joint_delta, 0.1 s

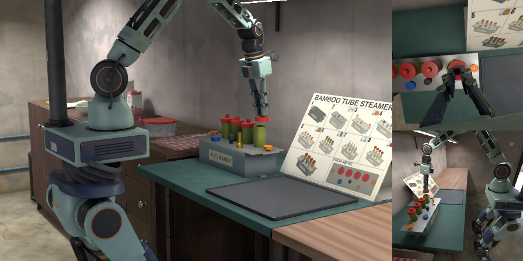R joints 25 33 36 95 -25 48 11, 601 15 1007, 20 3 -98, 14 -99 0, 14. Torso joints 373. Base. Camera -650 -1540 1283, 53 83 -17, 84 -54 -1

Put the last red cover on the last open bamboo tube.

R482509495501493489518495 B500500500
